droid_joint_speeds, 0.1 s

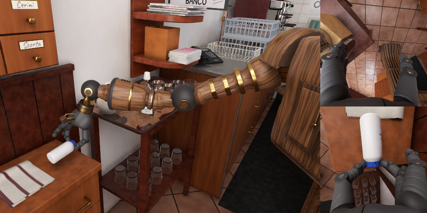R joints 55 21 38 21 -75 24, 774 -454 66, 36 5 -93, 71 -66 24, 28, tips 0 -24 144, 23 79 145, 0 21 146, -23 78 145. L joints -13 140 122 -51 55 -65, 435 369 295, 0 0 -100, 0 -100 0, 126, tips 0 76 145, 23 -74 147, 0 -74 147, -23 -74 147. Torso joints 719. Camera 629 377 603, -21 -88 -42, -98 21 6

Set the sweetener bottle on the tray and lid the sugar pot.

[0.27, -0.32, -0.08, -1.20, -0.35, -0.18, 0.90, 0.000, 0.000, 0.000, 0.000, 0.000, 0.000, 0.000, 0.000, 0.000, 0.000, 0.000, 0.000, 0.01, 0.02, 0.01, 0.01, -0.01, 0.01, 0.00, 0.000, 0.000, 0.000, 0.000, 0.000, 0.000, 0.000, 0.000, 0.000, 0.000, 0.000, 0.000, 0.000]
